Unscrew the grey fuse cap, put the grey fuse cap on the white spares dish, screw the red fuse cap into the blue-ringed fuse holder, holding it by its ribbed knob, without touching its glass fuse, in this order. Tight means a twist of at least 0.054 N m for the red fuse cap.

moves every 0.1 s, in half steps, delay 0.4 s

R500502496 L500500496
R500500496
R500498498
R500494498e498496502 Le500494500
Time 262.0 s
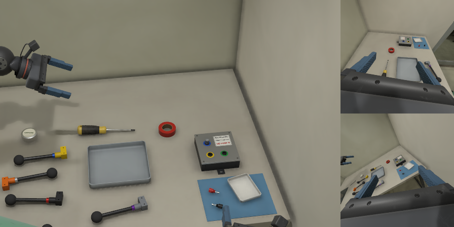C541 R546755452501531595597522492110e580842339 L421761584589544513508514401110e285794508

R500492496e498492500
R498490496e498490498 Le500494498
R500488496e500488500
R500484498e500482500 L500500498e500490498
R500482498e500480500 Le500490496
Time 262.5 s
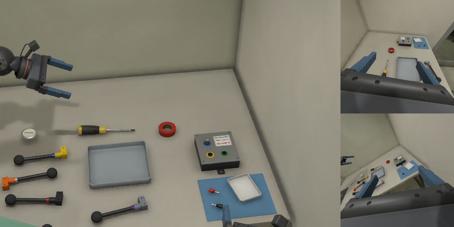C541 R546754452501531595597522492110e580840339 L421761584589544513508513401110e285794507

R500478496e498478500 Le500490496
R500476496e498476500 Le501490494
R500474496e498474500 Le501488494
R500472496e500472500 Le499486492
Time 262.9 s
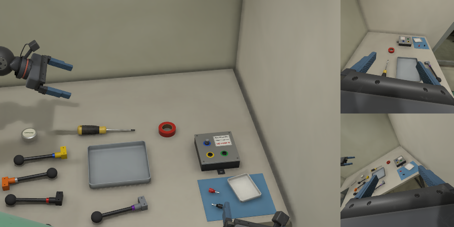C541 R546750452501531595597522492110e580837339 L421761584589544513508513401110e285793506

R500468498e500470502 Le499484492
R500466498e500466502 L500500496e501484492
R500466496e498466500 Le501484490
R500466496e498466498 Le501484490
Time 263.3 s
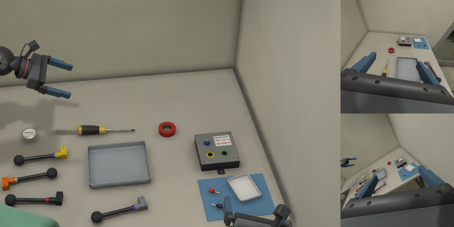C541 R546744452501531595597522492110e580831339 L421761584589544513508513401110e285791505

R498462496e500462500 Le501482490
R500460496e500460500 Le501480490
R500460498e500460500 Le501478490
R500458498e500458502 Le501478490
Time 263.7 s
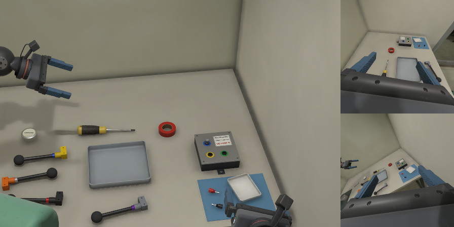C541 R546736452501531595597522492110e580823339 L421761584589544513508514401110e285788502

R500458496e500458502 Le501480490
R500458496e502458502 Le501480490
R500456496e502456504 Le501478490
R500456496e502456504 Le503478490
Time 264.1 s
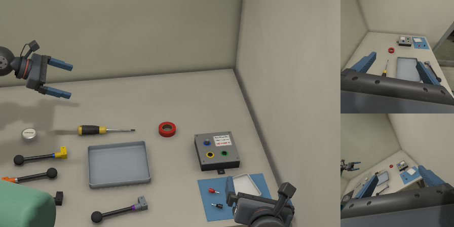C541 R546727452501531595597522492110e581813339 L421761584589544513508514401110e286784499

R500454496e502456504 Le503478490
R500456496e500458502 Le503476490
R500458498e500458502 Le503476490
R500458498e500458500 Le503476490
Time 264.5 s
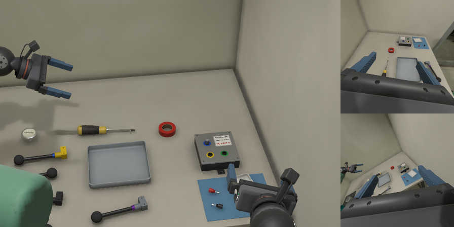C541 R546717452501531595597522492110e581803340 L421761584589544513508514401110e286780497

R500460496e500460500 Le503476490
R500460496e500460500 Le503476490
R500460496e498460500 Le505476490
R500460496e498460500 Le505476490
